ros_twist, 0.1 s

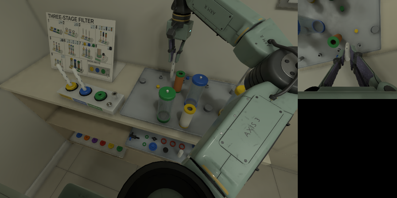R 755 73 1018, 0 -1 -100, 26 97 -1, 13. Base. Head 18 49. Camera 230 24 1326, 62 20 -75, 31 -95 0

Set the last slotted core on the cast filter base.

twist: {linear: {x: -0.117, y: 0.242, z: 0.018}, angular: {x: 0.00, y: 0.00, z: 0.00}}
gripper: {position: 0.008}
cmd_vel: {linear: {x: 0.000, y: 0.000}, angular: {z: 0.00}}
head: {pan: 0.00, tilt: 0.00}
